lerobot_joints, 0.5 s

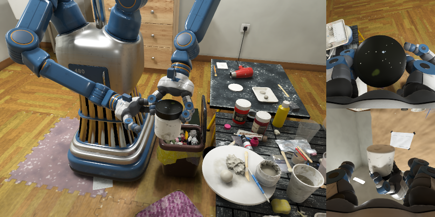R joints 5 109 43 81 -60 -37 -130, 450 338 341, 41 91 0, -91 41 0, 103, tips 0 -64 116, 15 62 117, -15 62 117. L joints 86 47 53 119 8 -10 8, 473 407 388, 75 -12 -65, -16 -99 0, 69, tips 0 46 116, 16 -46 117, -16 -45 117. Torso joints 13. Camera 984 480 777, -80 -14 -59, -18 98 1
{"right_j1.pos": 4.7, "right_j2.pos": 108.9, "right_j3.pos": 42.8, "right_j4.pos": 81.2, "right_j5.pos": -60.0, "right_j6.pos": -37.4, "right_j7.pos": -130.5, "right_grip.pos": 90, "right_thumb_x.pos": 0.0, "right_thumb_y.pos": -63.8, "right_thumb_z.pos": 116.1, "right_index_x.pos": 15.3, "right_index_y.pos": 62.3, "right_index_z.pos": 117.5, "right_middle_x.pos": -15.3, "right_middle_y.pos": 62.3, "right_middle_z.pos": 117.5, "left_j1.pos": 85.7, "left_j2.pos": 46.9, "left_j3.pos": 53.0, "left_j4.pos": 118.7, "left_j5.pos": 7.6, "left_j6.pos": -10.1, "left_j7.pos": 7.7, "left_grip.pos": 60, "left_thumb_x.pos": 0.0, "left_thumb_y.pos": 46.1, "left_thumb_z.pos": 115.7, "left_index_x.pos": 15.9, "left_index_y.pos": -45.9, "left_index_z.pos": 117.3, "left_middle_x.pos": -16.1, "left_middle_y.pos": -45.3, "left_middle_z.pos": 117.2, "t1.pos": 13.4}

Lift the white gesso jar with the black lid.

{"right_j1.pos": -4.9, "right_j2.pos": 108.6, "right_j3.pos": 39.6, "right_j4.pos": 71.0, "right_j5.pos": -59.4, "right_j6.pos": -38.9, "right_j7.pos": -120.8, "right_grip.pos": 82, "right_thumb_x.pos": 0.0, "right_thumb_y.pos": -60.2, "right_thumb_z.pos": 116.3, "right_index_x.pos": 15.3, "right_index_y.pos": 59.9, "right_index_z.pos": 117.6, "right_middle_x.pos": -15.3, "right_middle_y.pos": 59.8, "right_middle_z.pos": 117.6, "left_j1.pos": 85.8, "left_j2.pos": 46.9, "left_j3.pos": 53.1, "left_j4.pos": 118.7, "left_j5.pos": 7.5, "left_j6.pos": -10.1, "left_j7.pos": 7.7, "left_grip.pos": 48, "left_thumb_x.pos": 0.0, "left_thumb_y.pos": 21.4, "left_thumb_z.pos": 108.8, "left_index_x.pos": 5.2, "left_index_y.pos": -23.8, "left_index_z.pos": 112.3, "left_middle_x.pos": -5.2, "left_middle_y.pos": -24.3, "left_middle_z.pos": 112.2, "t1.pos": 14.2}
